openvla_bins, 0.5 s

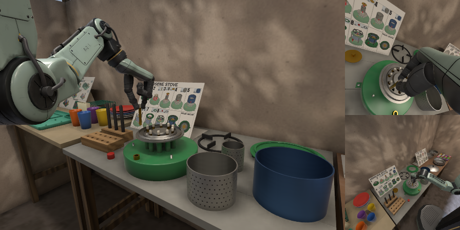R -115 -37 702, 3 97 26, 90 -13 41, 0, tips 19 41 148, 22 65 151, 8 54 76, -14 51 68. Base. Camera 357, -3 -97 -25

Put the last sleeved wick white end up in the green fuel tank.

142 144 120 128 137 131 1 128 128 128 128 128 128 128 128 128 128 128 128 128 128 128
